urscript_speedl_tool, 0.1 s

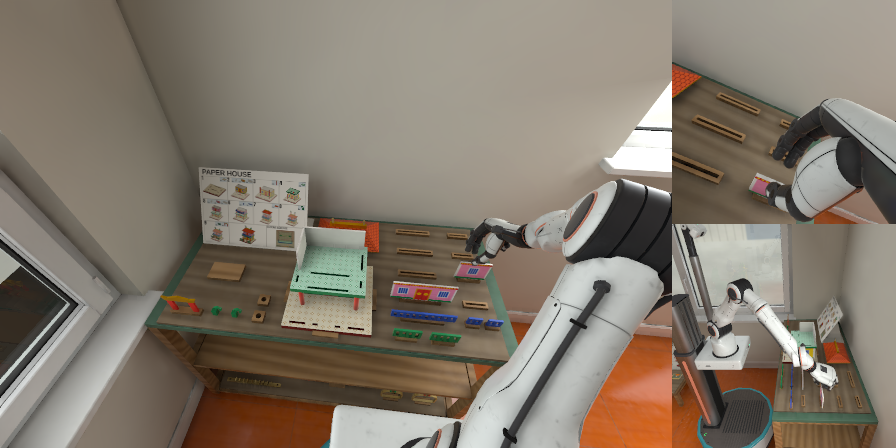R 454 725 601, -25 97 1, 16 3 99, 32, tips 21 40 176, 34 93 178, 9 93 177, -14 57 94, -31 55 85. Base. Camera 1615, 0 70 72, 100 0 0

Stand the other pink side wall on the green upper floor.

speedl(in_tool([-0.056, -0.002, 0.009, -0.02, 0.05, -0.22]), a=5)
rq_move(196)
set_thumb([0.000, 0.000, 0.000])
set_index([0.000, 0.000, 0.000])
set_middle([0.000, 0.000, 0.000])
set_ring([0.000, 0.000, 0.000])
set_little([0.000, 0.000, 0.000])
set_base([0.000, 0.000, 0.00])
